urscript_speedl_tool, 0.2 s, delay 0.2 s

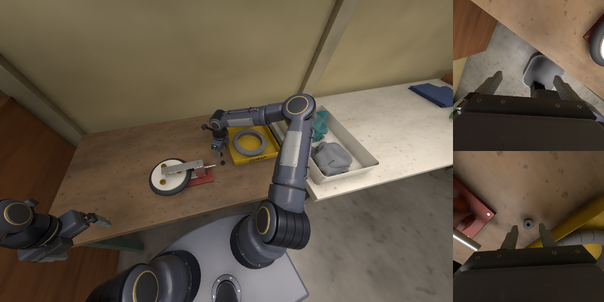R -32 666 492, 0 100 -1, 39 1 92, 44. L -418 517 56, 0 100 0, 73 0 68, 110. Base. Camera 1508, 0 80 59, 100 0 0

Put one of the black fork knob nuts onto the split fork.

speedl(in_tool([0.000, -0.002, 0.040, 0.00, 0.00, 0.00]), a=5) # right
rq_move(153) # right
speedl(in_tool([0.000, 0.000, 0.000, 0.00, 0.00, 0.00]), a=5) # left
rq_move(0) # left
set_base([0.000, 0.000, 0.00])
